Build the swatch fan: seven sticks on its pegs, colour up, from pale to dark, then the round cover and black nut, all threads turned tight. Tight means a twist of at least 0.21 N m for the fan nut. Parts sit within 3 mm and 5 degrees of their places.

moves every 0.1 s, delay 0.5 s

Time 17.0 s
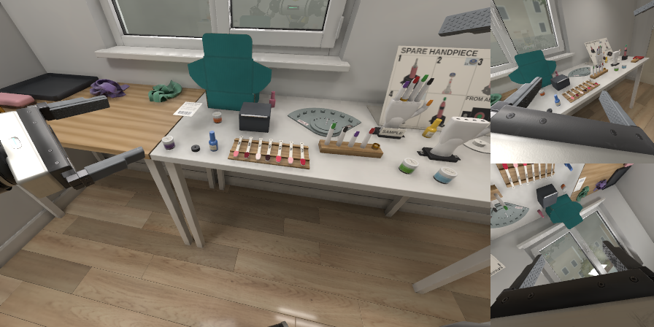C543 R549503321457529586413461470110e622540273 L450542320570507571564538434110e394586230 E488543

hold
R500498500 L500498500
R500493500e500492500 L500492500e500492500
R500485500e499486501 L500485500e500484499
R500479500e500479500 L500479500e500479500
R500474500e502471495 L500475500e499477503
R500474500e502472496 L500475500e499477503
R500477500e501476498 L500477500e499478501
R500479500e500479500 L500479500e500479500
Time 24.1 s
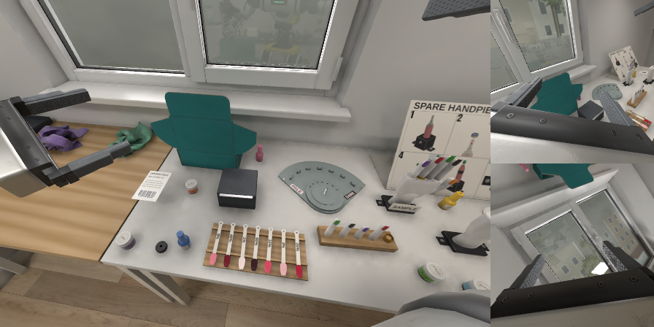C546 R541502326450529582416461463110e618539285 L442541316563507577570538439110e395585221 E483546

hold
hold
hold
hold
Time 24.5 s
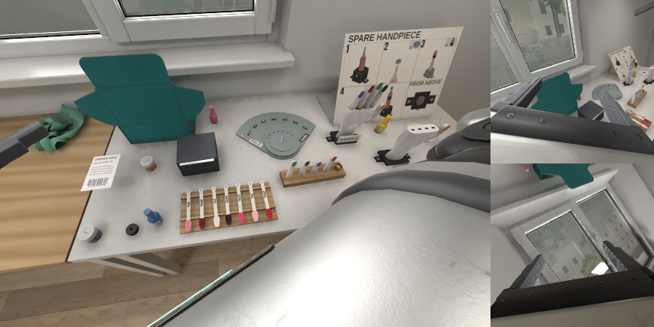C556 R515499336431529566429461442110e601536316 L422538300541507591583538460110e401582196 E468556

R498501499500499500500
R494503497499496499500
R487507494498492499500
R480510490496487499500
R473514486495483499500
R468515480494479501500
R465515474492476502500
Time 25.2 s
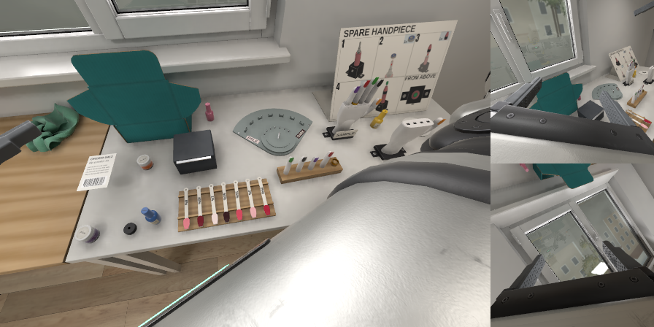C556 R514500335429529565430461441110e600536316 L422538300541507591583538460110e401582196 E467556

R464513469490473504500e490509508
R465510465488472507500e489511508
R466505463485472511500e488513508
R469499463483473514500e486514508
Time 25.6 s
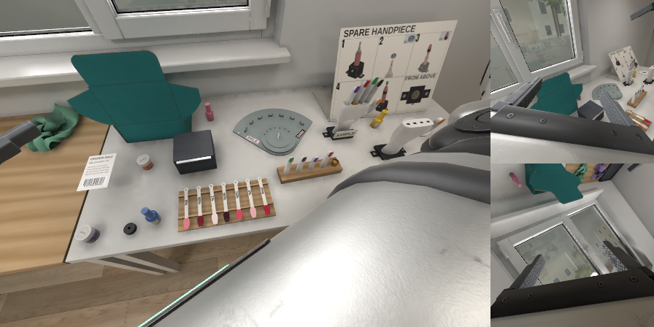C556 R504505330418534546443458430110e598538318 L422538300540507591583538460110e401582196 E467556

R472494466480475516500e486513508
R474490473477479517500e485512508
R476488483475485517500e485513508
R476490493473490516500e484513507
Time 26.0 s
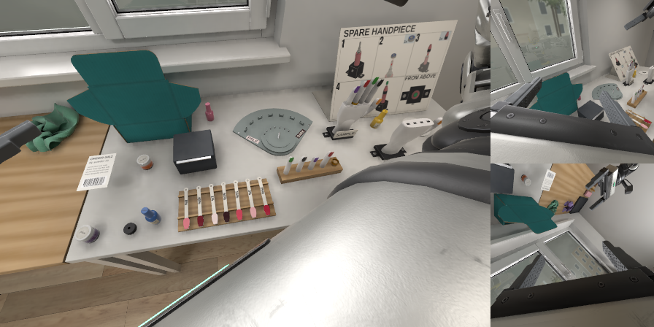C556 R491509318406532511472445421110e595541321 L422538300540507591583538460110e401582196 E467556

R475495504472495514500e484513506
R473502513471501511500e485512505
R471512520472505506500e485511505
R470523523474508500500e485510505
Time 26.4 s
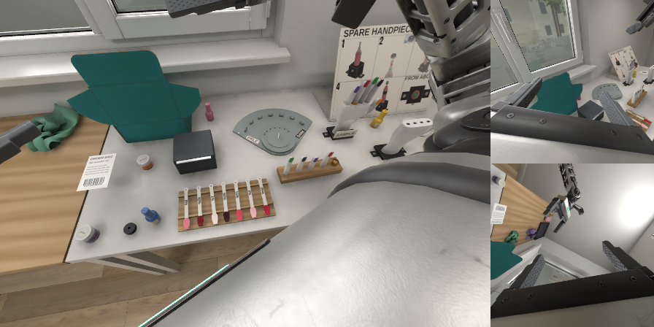C556 R478508304405507469514422439110e589546324 L422538300540507591583538460110e401582196 E467556

R470534523476510496500e486509504
R472542521478511492500e488506504
R475549518482511489500e489505503
R479553513486510486500e490505502
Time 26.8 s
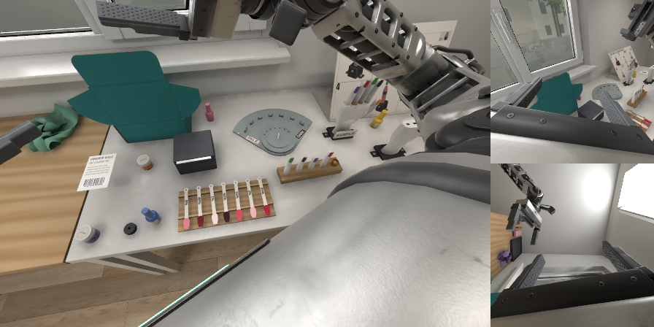C556 R466506305410471468536409481110e580553327 L422538300540507591583538460110e402582196 E467556

R483551508488509486500
R488547504491508486500
R492540502493506488500
R495532500495504490500
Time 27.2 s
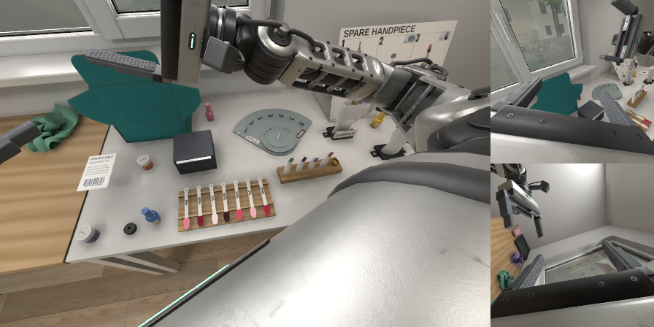C556 R454519314406469489531405507110e575556329 L422538300540507591583538460110e401582196 E467556

R497522500497502493500
R499511500
hold
hold
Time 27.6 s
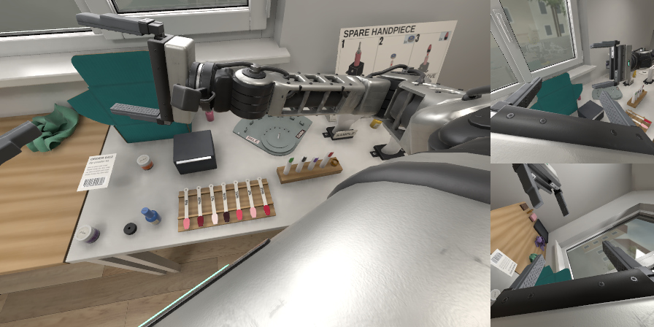C556 R446543318401491508511403522110e570559330 L422538300540507591583538460110e402582196 E467556

hold
hold
hold
R499501501500501499500
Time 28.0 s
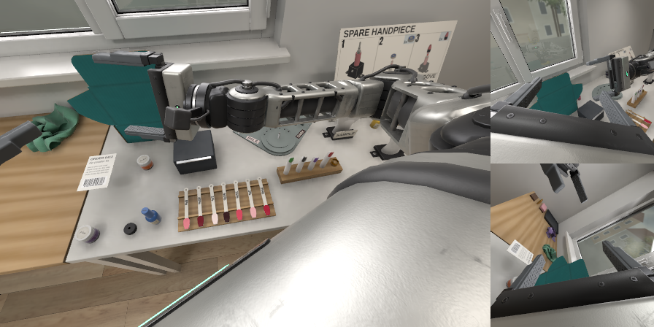C556 R445551318401499511504403526110e569559330 L422538300540507591583538460110e402582196 E467556

R498504505500503497500e497504500
R497510510500506495500e495506499
R496518515500509492500e492506500
R496526518501510487500e489506501
R497535519501511482500e486508501
R500543517501511477500e484509500
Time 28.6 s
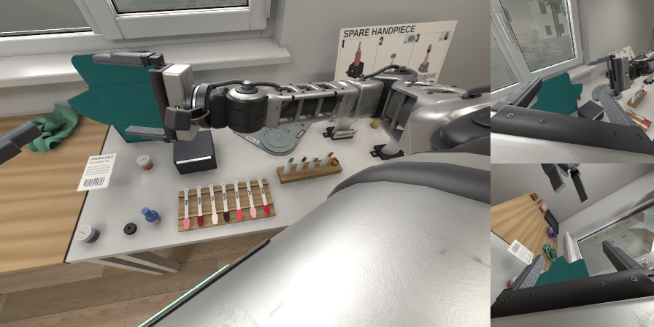C556 R445552318401500512503403526110e568559330 L422538300541507591583538460110e401582196 E467556

R505551511501508472500e482509499
R510556503501504467500e481510499
R516559493500499463500e479510499
R522557484499494461500e478510498
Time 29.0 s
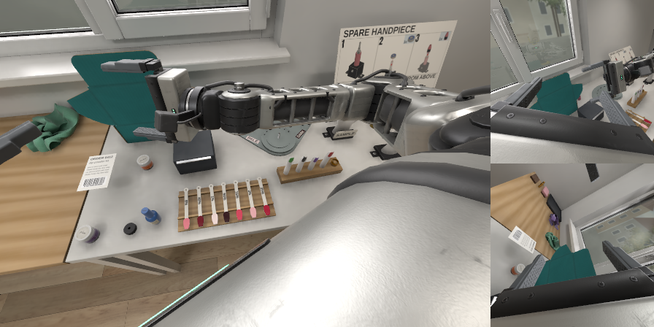C556 R443561325404515525491404525110e564562330 L422538300540507591583538460110e401582196 E467556

R528551476498488460500e479509497
R532543470496483461500e479509496
R534534468494480464500e480508496
R534524468493479468500e482507496
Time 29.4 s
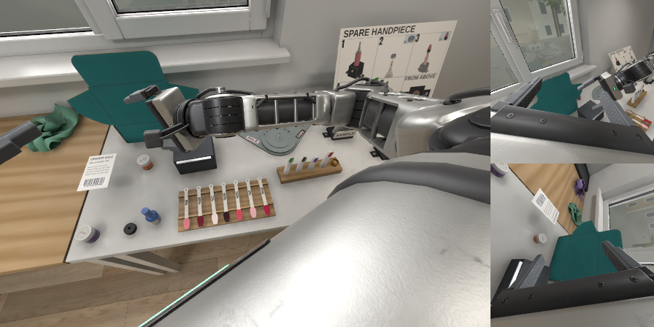C556 R445580329419548534459412526110e558566330 L422538300540507591583538460110e401582196 E467556

R531515471493479473500e484505497
R527508476494481478500e487504497
R521504483495484483500e490503498
R514502489496489489500e493502498
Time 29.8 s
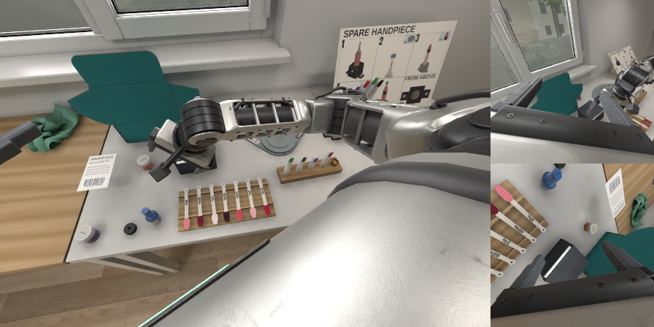C556 R456602319454586522414451516110e549570328 L422538300540507591583539460110e401582196 E467556

R507500494497494495500e497502499
R503500498
hold
hold
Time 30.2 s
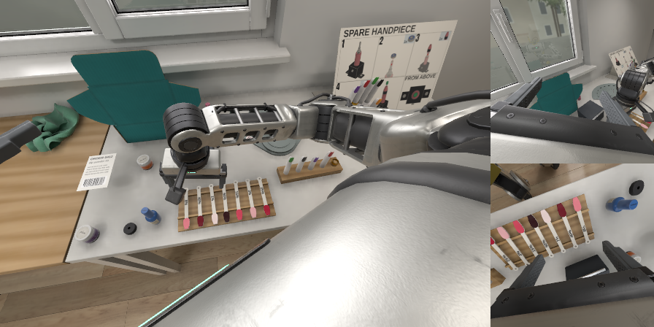C556 R471610306493600504401493487110e541572326 L422538300540507591583538460110e401582196 E467556

R503504501500500500460
R507510502500500499460e508495503
R506519502500501500460e509494504
R502525501500501500460
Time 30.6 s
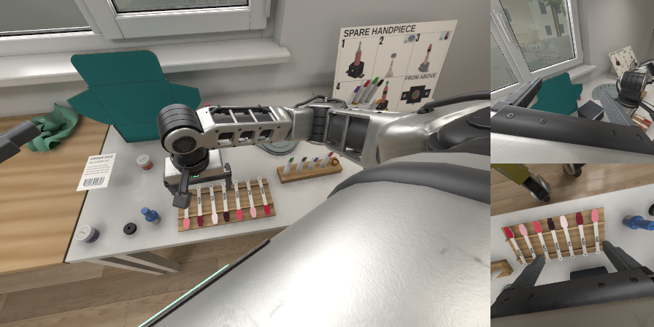C556 R474610304500600500402500479110e541573326 L422537300540507591583538460110e401582196 E467556

R501524500500500500473
R500518500
R501510500
hold
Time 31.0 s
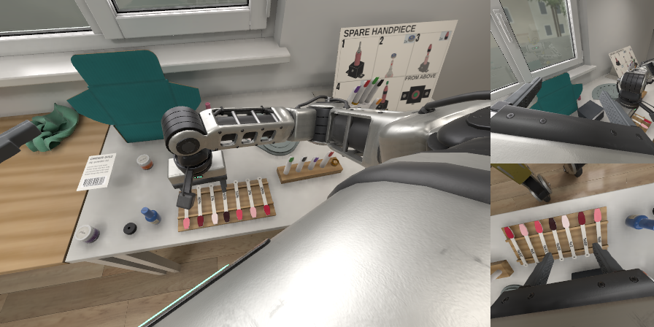C556 R476613304500600500402500479056e543572327 L422538300541507591583539460110e401582196 E467556

R500500500
hold
R500501500
R500508500
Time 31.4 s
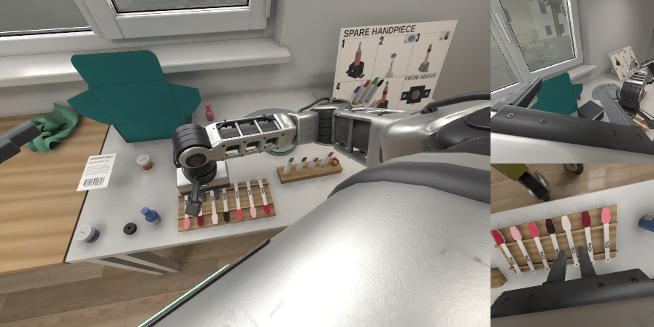C556 R476622305500600500402500479023e545573326 L422538300541507591583538460110e401582196 E467556

R500516500
R500516500
R500512500
R500507499
hold
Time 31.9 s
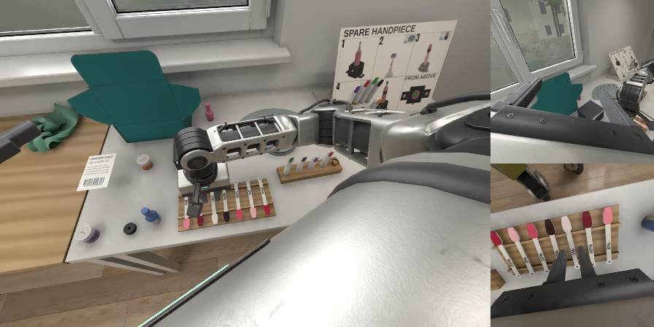C556 R476623304500600500402500479023e545573326 L422538300541507591583538460110e401582196 E467556

hold
R499499501500500500477
hold
R500500500
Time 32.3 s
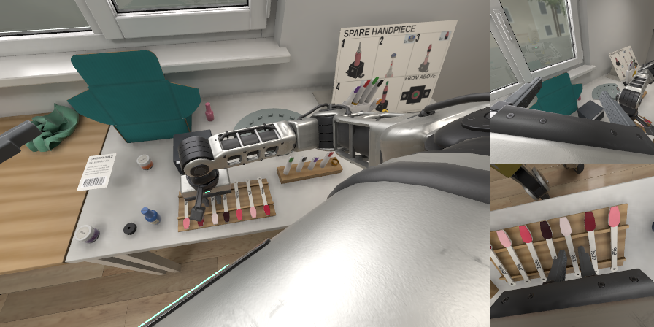C556 R476629304500600500402500479023e546575324 L422538300541507591583538460110e401582196 E467556

hold
hold
hold
R500486501500502500500
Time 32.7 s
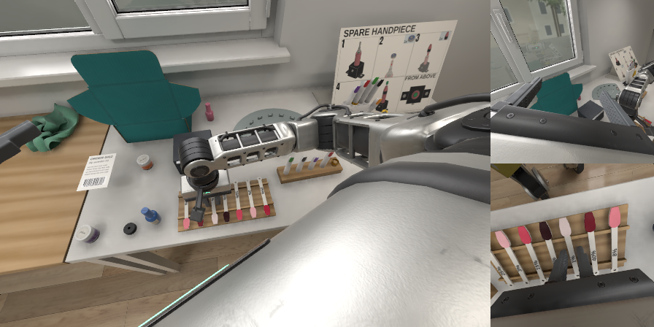C556 R476630305500600500402500479009e546575324 L422538300540507591583538460110e401582196 E467556

R500470502500505500500
R502458507500513500500
R506453514500522500500e502482513
R510456526500528499500e509469520
R513464536500532499500e516466519
R516475544500535500500e523476511
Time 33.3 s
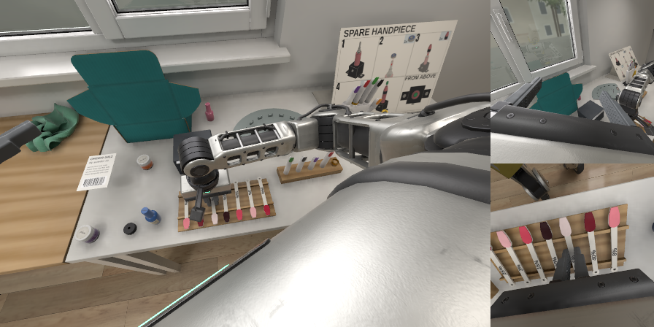C556 R476627304500600500402500480009e546575324 L422538300541507591583538460110e401582196 E467556

R518483548500537500500
R519491551500538500500
R519496552500539500500
R520499552500540500500
